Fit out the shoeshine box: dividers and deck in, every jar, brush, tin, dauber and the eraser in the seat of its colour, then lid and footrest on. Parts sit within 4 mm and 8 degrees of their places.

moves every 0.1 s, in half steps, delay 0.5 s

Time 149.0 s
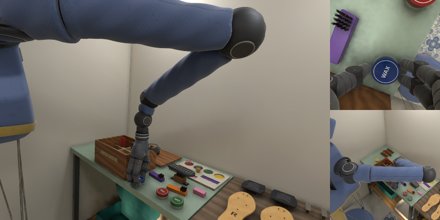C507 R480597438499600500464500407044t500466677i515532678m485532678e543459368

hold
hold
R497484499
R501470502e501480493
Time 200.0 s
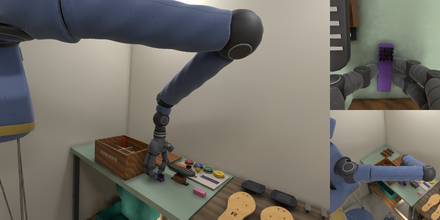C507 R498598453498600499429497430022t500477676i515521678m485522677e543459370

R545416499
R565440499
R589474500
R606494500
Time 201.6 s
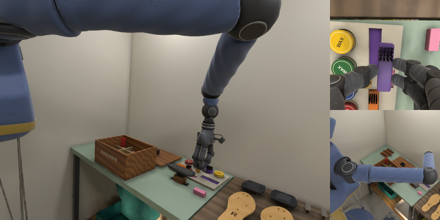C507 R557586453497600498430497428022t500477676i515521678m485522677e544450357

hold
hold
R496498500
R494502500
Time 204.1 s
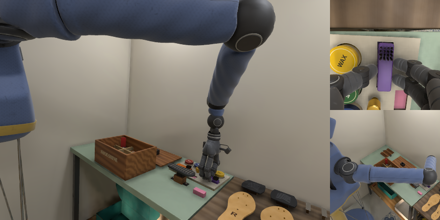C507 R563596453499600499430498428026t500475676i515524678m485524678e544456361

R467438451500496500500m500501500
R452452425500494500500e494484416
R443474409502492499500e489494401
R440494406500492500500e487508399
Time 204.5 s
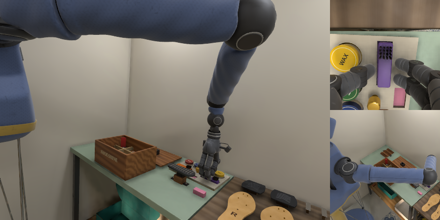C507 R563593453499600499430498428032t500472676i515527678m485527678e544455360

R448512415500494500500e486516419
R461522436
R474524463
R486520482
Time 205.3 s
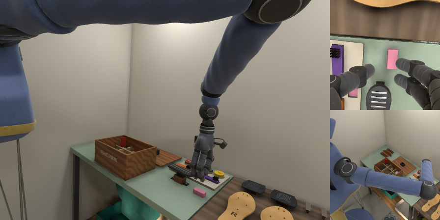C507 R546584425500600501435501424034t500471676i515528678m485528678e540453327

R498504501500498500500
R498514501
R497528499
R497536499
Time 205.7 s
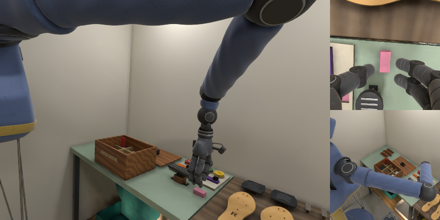C507 R545587424500600500435500424034t500471676i515528678m485528678e540453326

R497534499e502528506
R497524499e501528502
R497518497
R496512500
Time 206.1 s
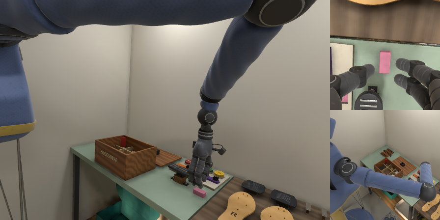C507 R545588423499600500436500423034t500471676i515528678m485528678e540454327

hold
hold
Rt500503500i500496500m500496500
Rt500511500i500488500m500489500
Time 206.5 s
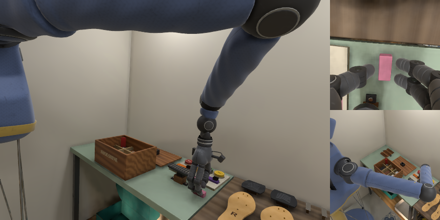C507 R545596423499600500436499423034t500471676i515528678m485528678e540458328

Rt500511500m500489500
Rt500501500i500499500m500499500
R498498501t500502499i500499499m500499499
Rt500505497i500497498m500497498
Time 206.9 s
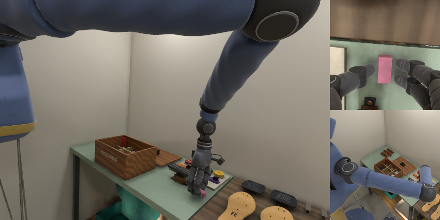C507 R545598423499600500436500423034t500471676i515528678m485528678e540459329

Rt500507497i500495498m500495498
R497496499t500508497i500493498m500493498
hold
Rt500507498
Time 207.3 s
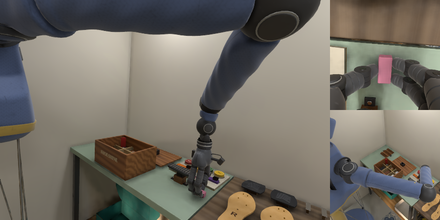C507 R545598423499600500436500423021t500477677i515521679m485521679e540459328

hold
hold
R497488499
R496480500
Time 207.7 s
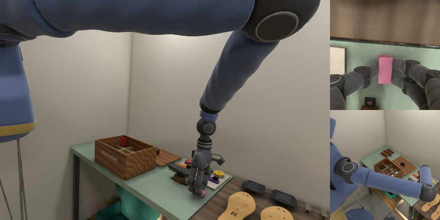C507 R545598423499600500436500423019t500478676i515520678m485520678e540459329

R491478499
R483482501498502501500
R469492504496502502500
R459504506
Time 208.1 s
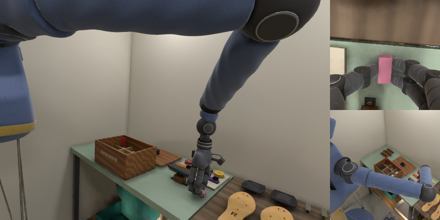C507 R545597423499600500436500423019t500478676i515520678m485520678e540459328

R464508502498500501500
R476506499
R487504499
R493506499
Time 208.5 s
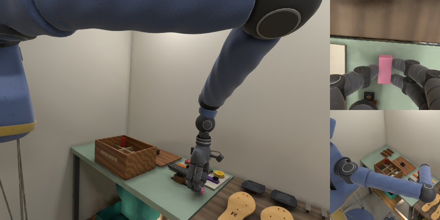C507 R542594424499600499435499424019t500478676i515520678m485520678e540458328

R496504500
R498502501
R498498501
hold
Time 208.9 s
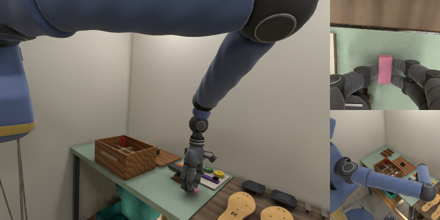C507 R537596424499600498435498424019t500478676i515520678m485520678e541459330

hold
hold
Rt500504499i500497499m500497499
Rt500499500i500499500m500499500
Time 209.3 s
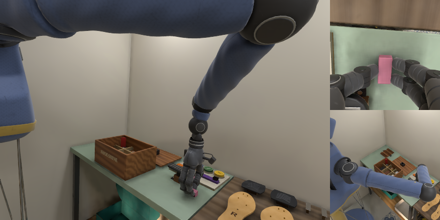C507 R536598424498600498435498424019t500478676i515520678m485520678e541460330

Rt500499500i500502500m500502500
Rt500497500i500503500m500503500
R497498499500502500500t500497500i500504500m500504500
hold
R497496499500500500500i500503500m500502500
Rm500502500
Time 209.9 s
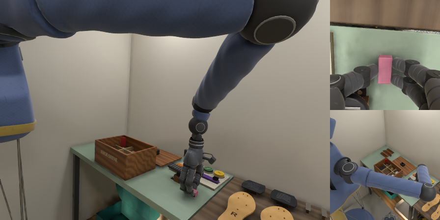C507 R536598424498600498435498424022t500476676i515521678m485521678e541460330

R496490502t500499500
R496478502
R497456499500494500500t500491500i500508500m500508500
R497430499500482500500t500486500i500514500m500514500e495476483
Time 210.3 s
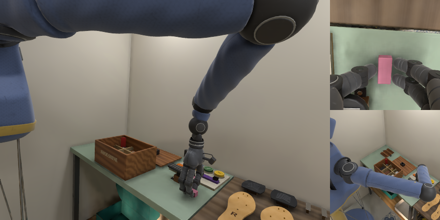C507 R536598424498600498435498424028t500474676i515524678m485524678e541460330

R497408499500466500500t500487500i500513500e495468476
R498394501500450500500m500508500e493466479
R497392499500438500500e492468482
R497392499498430501500
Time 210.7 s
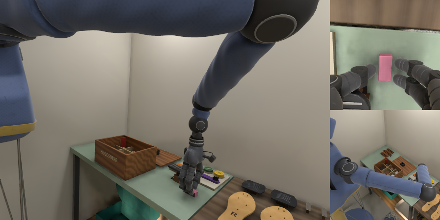C507 R536595424498600498435498424031t500473676i515526678m485526678e541459330

R498398501497428499500
R496404502497426499500
R496446500498426501500
R496518500498426501500e502498504
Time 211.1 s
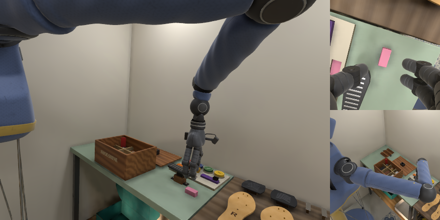C507 R536573424499600499465499406059t500459676i515540678m485539678e539451323

R497578499498428501500
R498600501497430499500
R497600499499438498500
R497592499502450499500
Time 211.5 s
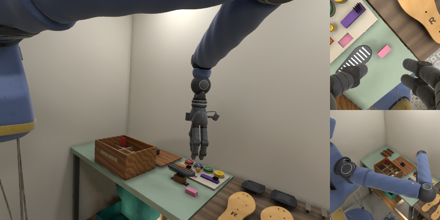C507 R536555424501600499518499402059t500458676i515540678m485540678e538447320

R495572498502464499500e504518516
R495548498502480499500e503514512
R496524502502490499500
R497510499
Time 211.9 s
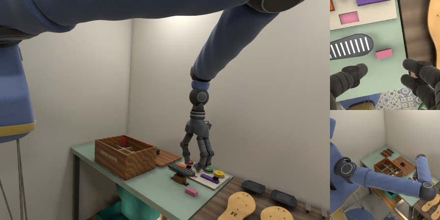C507 R536572424501600497560497420059t500458676i515540678m485540678e539449324

hold
hold
hold
R497504499
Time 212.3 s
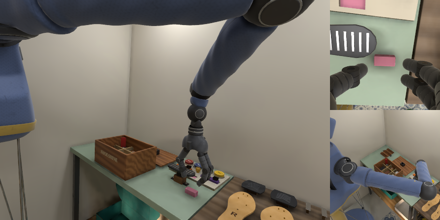C507 R536586424502600498577497436059t500458676i515540678m485540678e540454328

R497514499
R497528499
R497536499
R500532500
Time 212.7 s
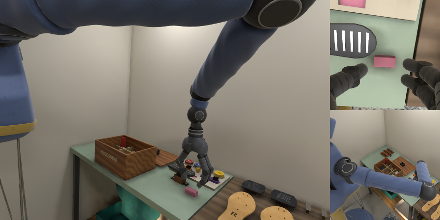C507 R536587424502600499577498436059t500458676i515540678m485540678e540454328

R500524500
R497518499
R496512500
R496506500
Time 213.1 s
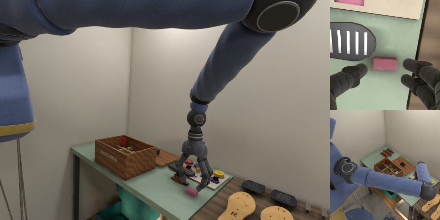C507 R536592424502600498577498436059t500458676i515540678m485540678e541456330

hold
hold
Rt500504500i500496500m500496500
Rt500512500i500488500m500488500
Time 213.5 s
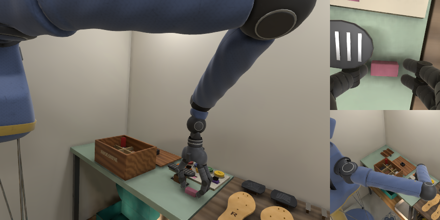C507 R536597424502600498577498436059t500458676i515540678m485540678e541458331

Ri500488500m500488500
Rt500502500i500498500m500499500
Rt500503499i500498499m500498499
Rt500507497i500496498m500496498
Rt500508497i500494498m500494498
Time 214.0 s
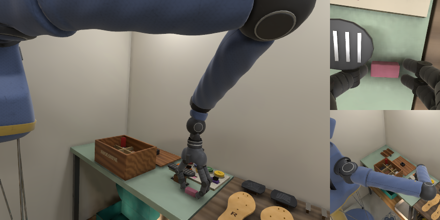C507 R536598424502600499577498436058t500459676i515540678m485539678e541458331

Rt500509498i500493499m500493499
Ri500493499
hold
hold
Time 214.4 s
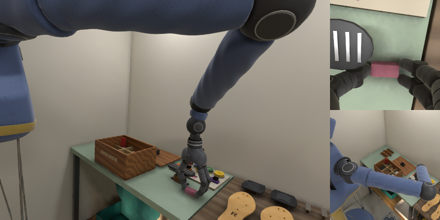C507 R536598424502600499577498436046t500465676i515533678m485533678e541458331

R498484501
R498466501
R497440499499502498500e497476486
R497418499
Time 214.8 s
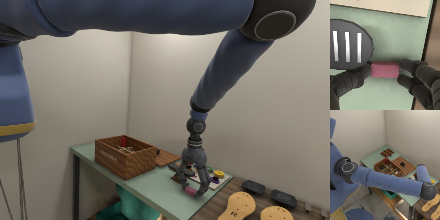C507 R536598424502600499577498436044t500466676i515533678m485533678e541458331

R499404503500502500500
R499406509
R502428527498502501500
R506458547
